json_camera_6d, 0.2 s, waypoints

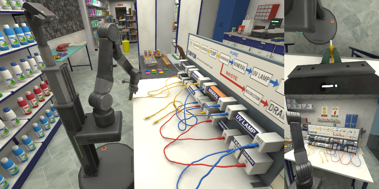R -103 33 1190, -24 87 43, -21 -48 85, 12. Base. Camera 635, -5 -86 -51
{"arm": {"position": [-0.103, 0.033, 1.190], "rotation": [-0.947, -0.117, -0.300, -0.209, -0.483, 0.850], "gripper": 0.012}, "base": [0.000, 0.000, 0.000]}

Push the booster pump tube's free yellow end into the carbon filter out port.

{"arm": {"position": [-0.102, 0.019, 1.183], "rotation": [-0.948, -0.122, -0.293, -0.201, -0.484, 0.852], "gripper": 0.000}, "base": [0.000, 0.000, 0.000]}
